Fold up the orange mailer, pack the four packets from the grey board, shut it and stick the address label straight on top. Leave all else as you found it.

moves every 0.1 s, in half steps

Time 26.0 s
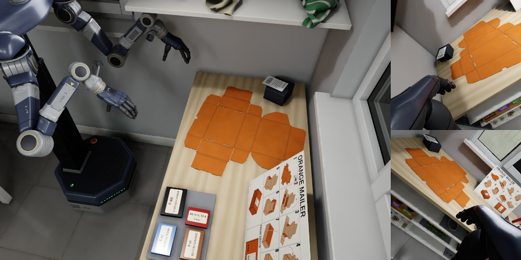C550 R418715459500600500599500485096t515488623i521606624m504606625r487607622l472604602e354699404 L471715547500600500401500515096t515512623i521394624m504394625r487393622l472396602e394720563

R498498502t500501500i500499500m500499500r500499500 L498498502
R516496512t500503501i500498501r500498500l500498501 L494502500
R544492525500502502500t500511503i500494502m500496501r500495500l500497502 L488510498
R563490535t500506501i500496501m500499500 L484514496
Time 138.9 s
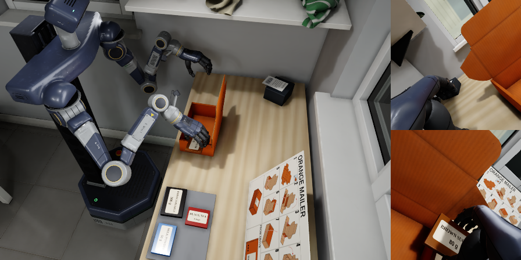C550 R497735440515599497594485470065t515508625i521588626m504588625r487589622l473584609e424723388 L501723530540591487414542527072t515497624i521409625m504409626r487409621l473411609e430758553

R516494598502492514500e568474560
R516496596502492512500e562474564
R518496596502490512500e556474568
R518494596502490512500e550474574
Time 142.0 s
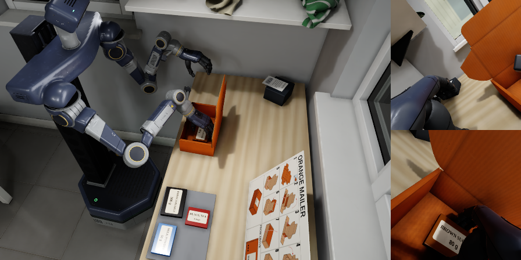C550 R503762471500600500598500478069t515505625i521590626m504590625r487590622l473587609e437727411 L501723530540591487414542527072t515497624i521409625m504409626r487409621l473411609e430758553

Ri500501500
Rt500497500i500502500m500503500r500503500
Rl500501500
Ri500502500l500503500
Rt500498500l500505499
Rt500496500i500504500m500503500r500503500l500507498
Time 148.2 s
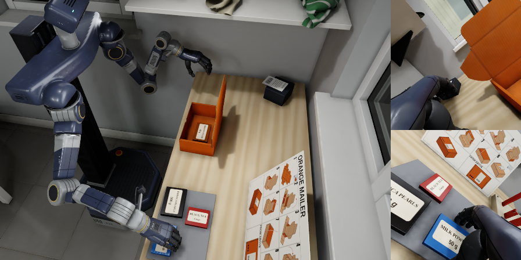C550 R467761344500600500598500483083t515498625i521596626m504596625r487597622l472597606e375735377 L501723530540591487414542527072t515497624i521409625m504409626r487409621l473411609e430758553

hold
Rt500503500i500498500m500498500r500497500l500498501
hold
Rt500502500
Rt500503500i500498500m500498500
Rt500509500i500495500m500496500r500498500l500498501
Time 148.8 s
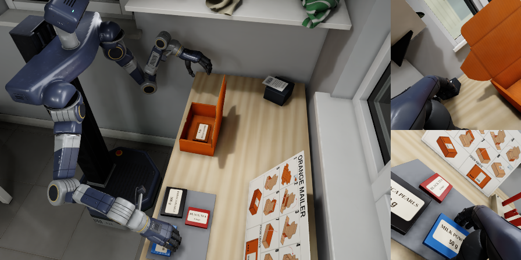C550 R467761344500600500598500483078t515501625i521594626m504594625r487594622l472595607e375735377 L501723530540591487414542527072t515497624i521409625m504409626r487409621l473411609e430758553

Rt499500500i499500500m500499500
Rt500506500i500497500m500497500r500498500
Rt500497500i500500499m500499500
Rt500501499i500497499m500497500r500497500l500498501
Rt500501500i500499500
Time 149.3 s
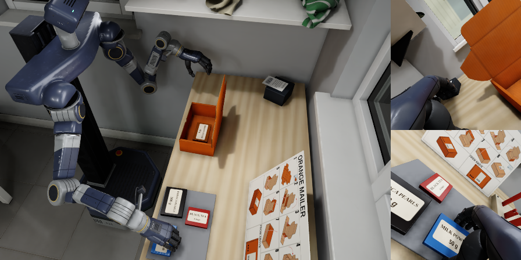C550 R467761344500600500598500483070t515505625i521590625m504590625r487590622l472592608e375735377 L501723530540591487414542527072t515497624i521409625m504409626r487409621l473411609e430758553

Rt500509500i500496501m500496500l500498501
Rt500501500i500499501m500499500
Rt500499500r500496500l500496501
Rt500505500i500496500m500498500r500494500l500494501
Rt500513500i500493500m500496500
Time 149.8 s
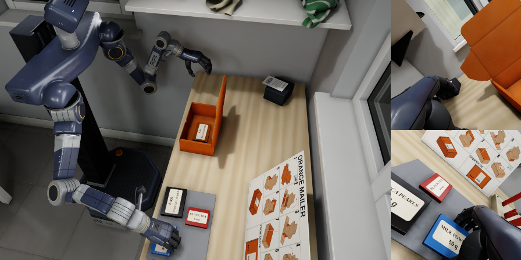C550 R467761344500600500598500483068t515505625i521588626m504589625r487587622l473587610e375735377 L501723530540591487414542527072t515497624i521409625m504409626r487409621l473411609e430758553

Rt501519499i500490500m500495500r500498500
Ri500492500r500498500
Ri500491500m500495500
Rt500517499i500490500l500499500
Rr501497500
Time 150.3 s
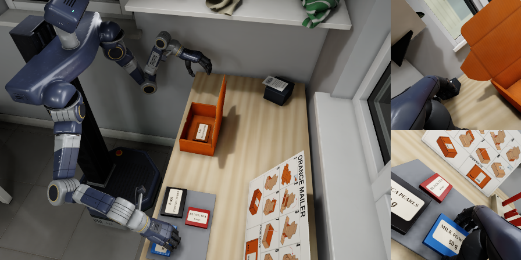C550 R467761344500600500598500483065t516507625i521587626m504587626r487587622l472584610e375735377 L501723530540591487414542527072t515497624i521409625m504409626r487409621l473411609e430758553

R500494502
R500480502
R498460502
R498442502
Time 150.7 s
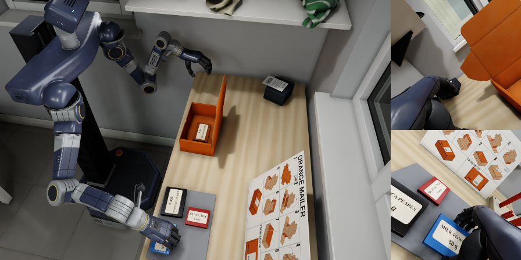C550 R467755344500600500598500482065t516507625i521587626m504587626r488587622l472584610e376734375 L501723530540591487414542527072t515497624i521409625m504409626r487409621l473411609e430758553

R498430502
R500424502e510460476
R502424508e510458476
R510450542e510482490
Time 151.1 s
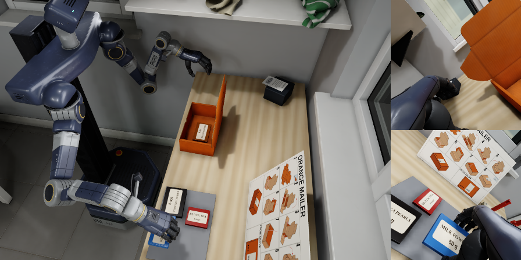C550 R468739345500600500598500482065t516507625i521587626m504587626r488587622l472584610e378726370 L501723530540591487414542527072t515497624i521409625m504409626r487409621l473411609e430758553

R520480580e512506504
R524496596500502500500e516514508
R526496598e522512508
R524494598e528508506
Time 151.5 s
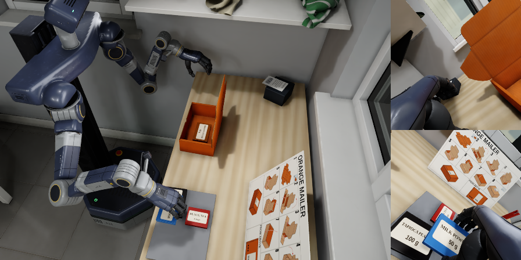C550 R474738366500600499598500482065t516507625i521587626m504587626r488587622l472584610e381728372 L501723530540591487414542527072t515497624i521409625m504409626r487409621l473411609e430758553

R524496598502500500500e532504506
R524496596e540502508
R524494596e544498508
R526494596e550494508
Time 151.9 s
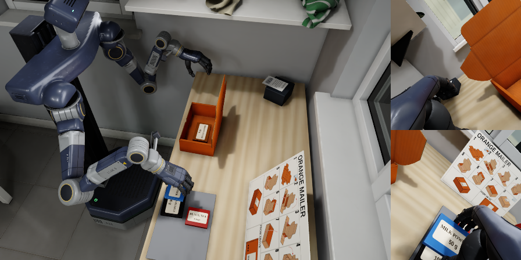C550 R479737388500600500598500481065t516507625i521587626m504587626r488587622l472584610e389728373 L501723530540591487414542527072t515497624i521409625m504409626r487409621l473411609e430758553

R524496596e554492510
R524496596500502500500e558492512
R524494594e564488516
R524494596e566488522
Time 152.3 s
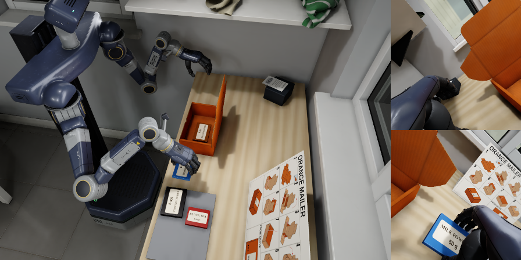C550 R485737409500600500598500480065t516507625i521587626m504587626r488587622l472584610e402726376 L501723530540591487414542527072t515497624i521409625m504409626r487409621l473411609e430758553

R524494596e568486528
R524494596e570484532
R524496594t499517499m501495499r500497500e570484538
R524496594500502500500e570482544
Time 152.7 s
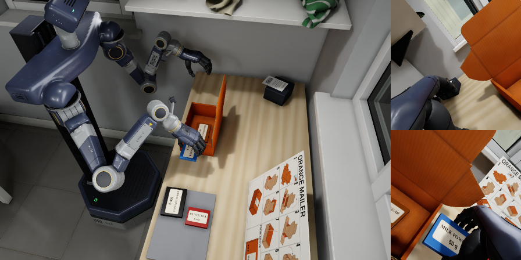C550 R491736430500600500598500480065t515507625i521587626m504587625r488587622l472584610e417723383 L501723530540591487414542527072t515497624i521409625m504409626r487409621l473411609e429758553

R524494594e568480548
R524496596e564484554
R524496596500500498500e560484560
R524494596e558478564
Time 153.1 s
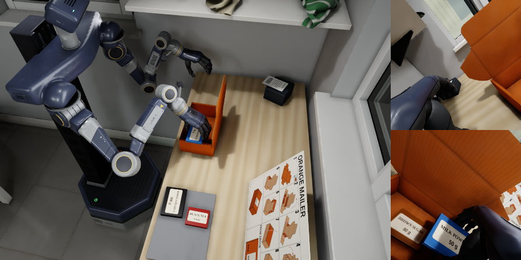C550 R497735452500600500598500479065t515507625i521587626m505587625r488587622l472584610e432719395 L501723530540591487414542527072t515497624i521409625m504409626r487409621l473411609e430758553

R524494594e554476570
R524496594e546478570
R522496586
R512496552
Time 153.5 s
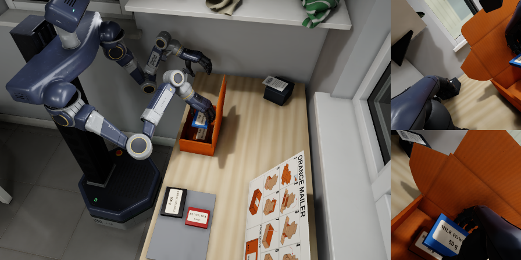C550 R503734471500600499598500479065t515507625i521587626m505587625r488587622l472584610e443713411 L501723530540591487414542527072t515497624i521409625m504409626r487409621l473411609e430758553

hold
R496498498502502500500
hold
hold
R498498500
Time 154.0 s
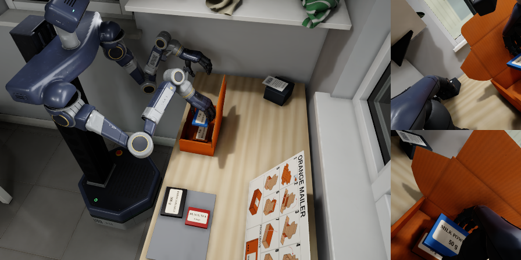C550 R503734472500600500598500478065t515507625i521587626m505587625r488587622l472584610e444713413 L501723530540591487414542527072t515497624i521409625m504409626r487409621l473411609e430758553

hold
R498498498
R498498496
hold
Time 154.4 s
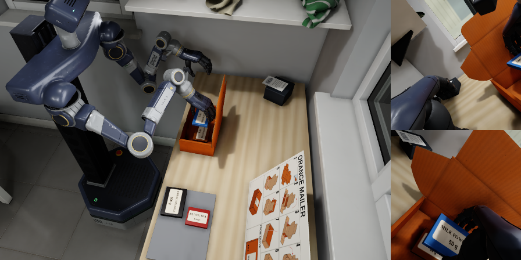C550 R503734472500600500598500478065t515507625i521587626m505587625r488587622l472584610e444713412 L501723530540591487414542527072t515497624i521409625m504409626r487409621l473411609e430758553

hold
hold
R498532498
R498564498t501518499
R498570498
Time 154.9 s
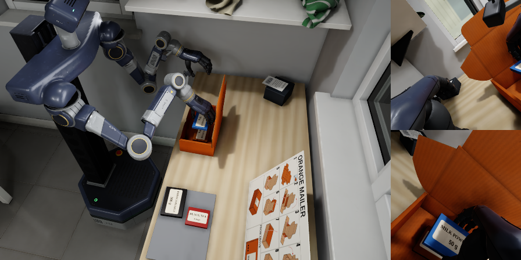C550 R503742471500600500598501478065t515507625i521587626m505587625r488587622l472584610e442717412 L501723530540591487414542527072t515497624i521409625m504409626r487409621l473411609e430758553

R498562500e486528496
R496554500e488522494
R498546498e488520496
R498536498
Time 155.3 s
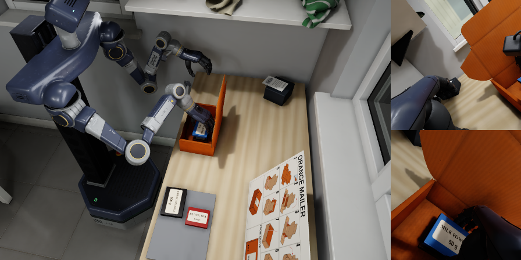C550 R503754471500600500598500478065t516507625i521587626m505587625r488587622l472584610e439723411 L501723530540591487414542527072t515497624i521409625m504409626r487409621l473411609e430758553

R498526500
R496514500t500516499i499492500m499496500
Rt500512500i500494500m500497500r500498500
Rt500504500i500498500m500499500r500499500
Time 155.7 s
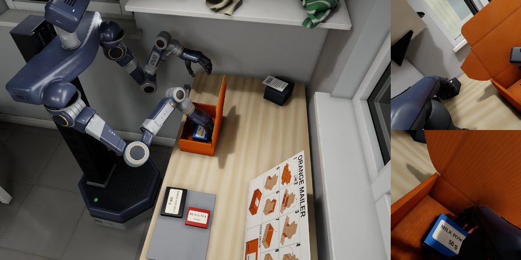C550 R503758472500600500598500478065t516507625i521587626m504587625r487587622l472584610e438725411 L501723530540591487414542527072t515497624i521409625m504409626r487409621l473411609e429758553

Rt500499500i500501500m501501500r500501500l500501500
Rt500498500i500502500m500502500r500503500l500503500
Rt500498500i500503500m500503500r500503500l501501500
Rl500501500
Rt500496500i500503500m500504500r500504500l500503499
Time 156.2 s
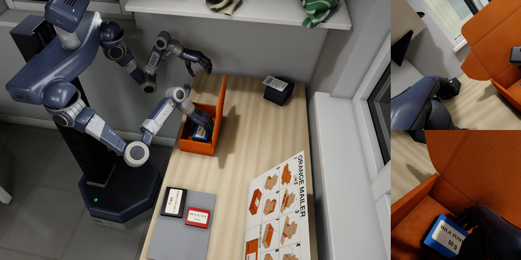C550 R503758472500600500598500478071t516504625i521590626m504590625r487590622l473586610e438725411 L501723530540591487414542527072t515497624i521409625m504409626r487409621l473411609e429758553

Rr500504500l500508498
Ri500502500
Rt499499500l500505498
Rt499497500i500504500m500503500r500503500l500504498
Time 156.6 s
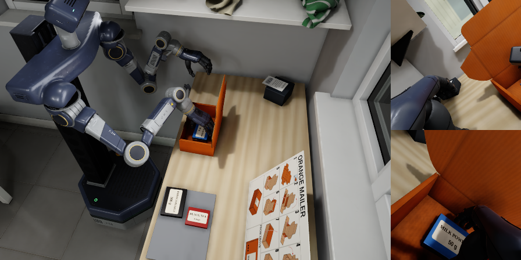C550 R503758472500600500598500478077t515501625i521593626m504593625r487593622l473593608e438725411 L501723530540591487414542527072t515497624i521409625m504409626r487409621l473411609e429758553

hold
hold
hold
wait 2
R498480498
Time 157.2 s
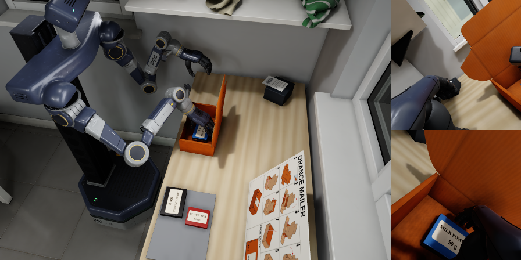C550 R503758471500600500598500478083t515498625i521596626m504596625r487596622l473593608e438725411 L501723530540591487414542527072t515497624i521409625m504409626r487409621l473411609e429758553

R498458498
R498438500
R498426500
R498418500e522456506
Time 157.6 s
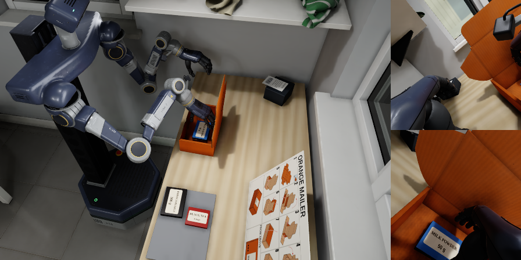C550 R503743471500600500598500478083t515498625i521596626m504596625r487596622l473593608e441720411 L501723530540591487414542527072t515497624i521409625m504409626r487409621l473411609e429758553

R496422494t500499500i500501500m500501500r500501500l499505498e520454502
R486454460e496482472
R474490422500498500500t500498500i500501500m500502500r500502500e466514436
R468504404e452524426
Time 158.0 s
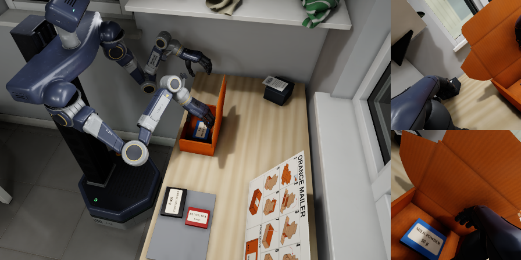C550 R499736460500600500598500479086t515496625i521597626m504597625r487597622l472598606e439716405 L501723530540591487414542527072t515497624i521409625m504409626r487409621l473411609e430758553

R466506402500498500500t500498500i500502500m500502500r500502500l500502499e446524430
R468504404e440522432
R468504408500498500500t500498500m500502500r500502500e436522438
R468506408500496500500e432522444
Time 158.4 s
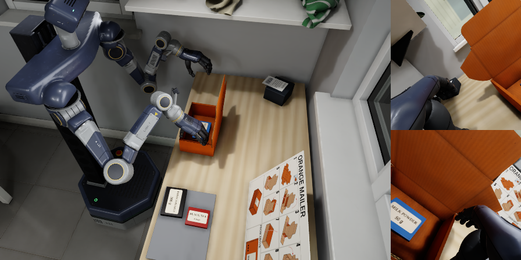C550 R492737439501600500598499481090t515494625i521599626m504599625r487599622l472599605e426721389 L501723530540591487414542527072t515497624i521409625m504409626r487409621l473411609e429758553

R468504406i500501500m500502500r500502500l500502499e430520450
R468504406e428518456
R468504406498498502500t501499500i500502500m500502500r500502500
R468504406
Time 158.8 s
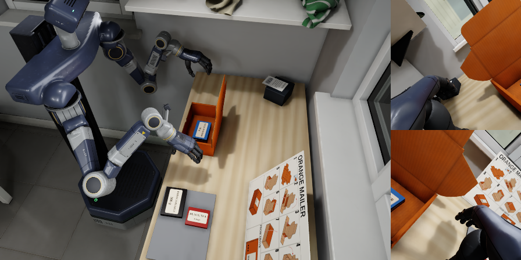C550 R485738417500600500598500483093t515493625i522601626m504601625r487601622l472601604e409726379 L501723530540591487414542527072t515497624i521409625m504409626r487409621l473411609e430758553

R468504408500498500500t500498500i499502500m500502500r500502500l500501499
R468506408500498500500e428514480
R468504406500498500500t500498500i500501500m500502500r500502500l500502499e432508482
R468504408500498500500e438508488
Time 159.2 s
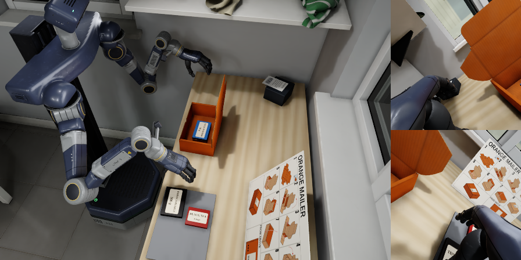C550 R478739396500600500599500484096t515492624i521602625m504603626r487603622l473600605e393729375 L501723530540591487414542527072t515497624i521409625m504409626r487409621l473411609e430758553

R470504414e448506492
R482502448
R494500486
hold
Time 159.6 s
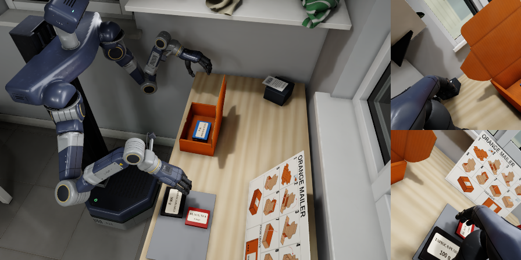C550 R475740387500600500599500485096t515491624i521603625m504603626r487604622l472602603e385730374 L501723530540591487414542527072t515497624i521409625m504409626r487409621l473411609e430758553

hold
R498498502
hold
hold
R498498502
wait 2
R498542500
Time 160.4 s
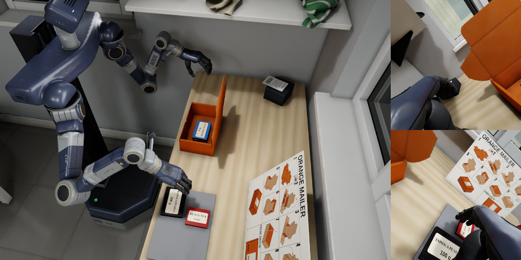C550 R475740387500600500599500485096t515491624i521603625m504603626r487604622l472602603e385730374 L501723530540591487414542527072t515497624i521409625m504409626r487409621l473411609e430758553

R500582500500502500500
R498580500
R498560500e478528522
R498542500
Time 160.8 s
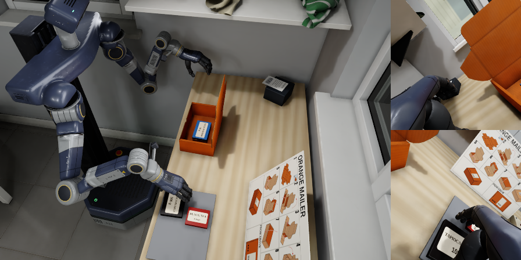C550 R475756387500600500599500484096t515491624i521603625m504603626r487604622l472603603e380739380 L501723530540591487414542527072t515497624i521409625m504409626r487409621l473411609e430758553

R498530502
R498516502
hold
R498500500
Rt500502501i500498500m500498500r500498500l500498501
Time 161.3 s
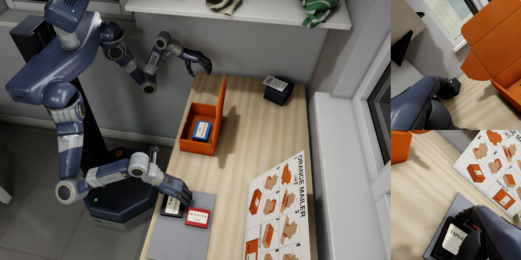C550 R475761387500600500599500484096t515491624i521603625m504603626r487604622l472603603e379741382 L501723530540591487414542527072t515497624i521409625m504409626r487409621l473411609e430758553

hold
Rt500505501i500496500m500497500r500497500l500497501
Ri500499500m499500500r500497500l500498501
Rt500509502i500497501m500499500
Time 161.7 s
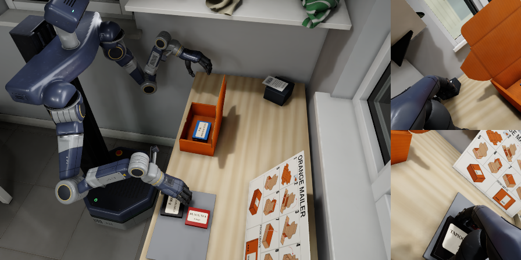C550 R475761387500600500599500484090t515495625i521599625m504601625r487601622l472599605e379741382 L501723530540591487414542527072t515497624i521409625m504409626r487409621l473411609e430758553

Rt500501500i500499500
Rt500505501i500495501m500497500r500497500l500498501
Rt500510501i500493501m500496500r500495500l500496502
Rt500515501i499491501m500495500
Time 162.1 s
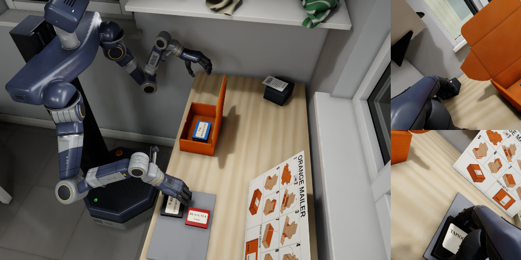C550 R475761387500600500599500484084t515499626i521596626m504599625r487597622l472597606e379741382 L501723530540591487414542527072t515497624i521409625m504409626r487409621l473411609e430758553

Rl500498501
Rt500514501i500491501m500497500l500498501
Ri500490501m500496500
Rt500514501
hold
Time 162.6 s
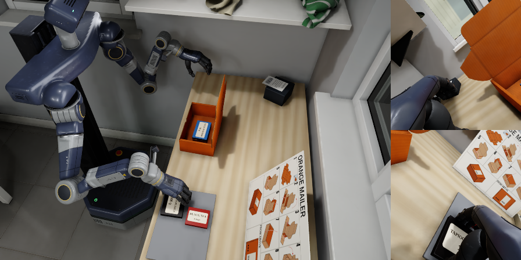C550 R475761387500600500599500484081t516500626i521596626m504597625r487597622l472594607e379741382 L501723530540591487414542527072t515497624i521409625m504409626r487409621l473411609e430758553

R498494502
R498478502
R500460502
R500444500
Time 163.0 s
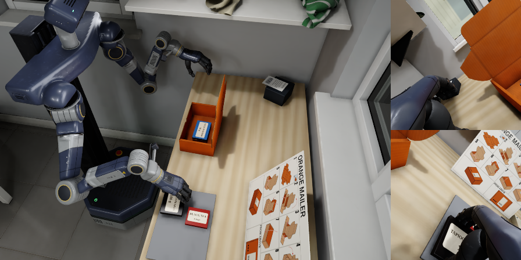C550 R475755387500600500599500484081t516500626i521596626m504597625r487597622l472594607e380740380 L501723530540591487414542527072t515497624i521409625m504409626r487409621l473411609e430758553

R498430500
R498422502e526454468
R500424508e528452470
R510450540500502500500e540468486
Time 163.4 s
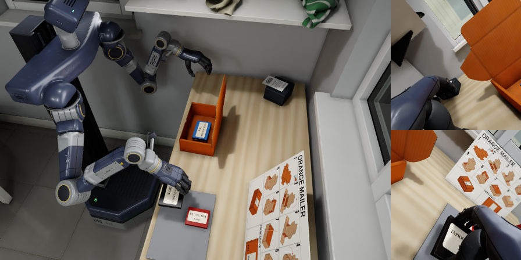C550 R476739388500600500599500483081t516500626i521596626m504597625r487597622l472594607e386731374 L501723530540591487414542527072t515497624i521409625m504409626r487409621l473411609e430758553

R522480576e552484500
R528494592
R528494592
R526494592500502500500t499514501
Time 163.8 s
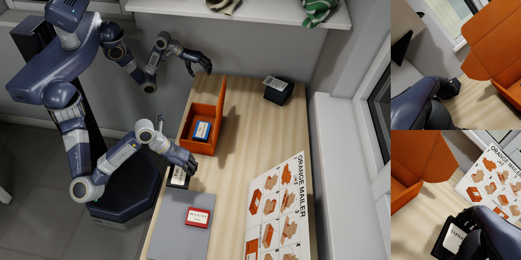C550 R482738408500600500598500482081t516500626i521596626m504597625r487597622l472594607e399728375 L501723530540591487414542527072t515497624i521409625m504409626r487409621l473411609e430758553

R526494592e570482520
R526494592
R526494590
R526494590500502498500
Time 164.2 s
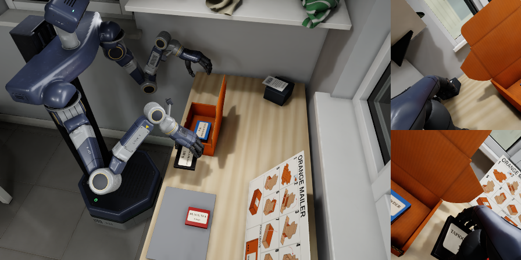C550 R489737429500600500598500481081t515500626i521595626m504597625r487597622l472594607e414724381 L501723530540591487414542527072t515497624i521409625m504409626r487409621l473411609e430758553

R526494590e570478544
R526492592e568474548
R526492590500502500500e566476556
R526494590e562478562
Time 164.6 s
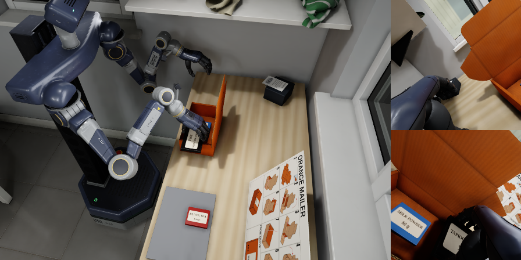C550 R495736449500600500598500480081t515500626i521595626m504597625r487597622l472594607e430719392 L501723530540591487414542527072t515497624i521409625m504409626r487409621l473411609e430758553

R526494590e556480566
R526494590e552478572
R526494590500502498500e546476572
R526494590e540476574
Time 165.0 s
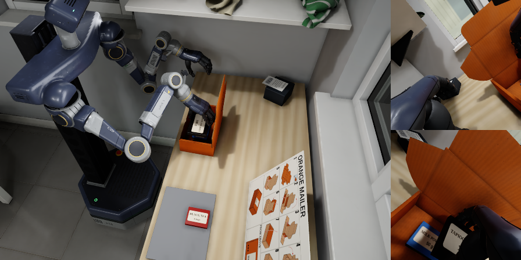C550 R502735470500600500598500479081t515500626i521595626m504597625r487597622l472594607e442714408 L501723530540591487414542527072t515497624i521409625m504409626r487409621l473411609e430758553

R524494582e534476572
R512496550500500500500
hold
hold
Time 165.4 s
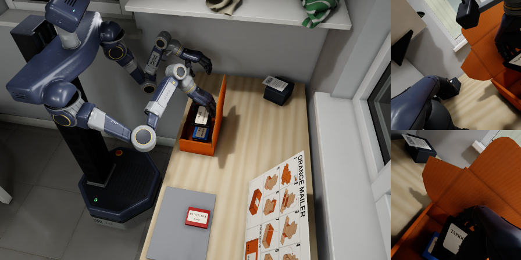C550 R504734479500600500598500479081t515500626i521595626m504597625r487597622l472594607e446711418 L501723530540591487414542527072t515497624i521409625m504409626r487409621l473411609e430758553

hold
hold
R498498500
R498518500
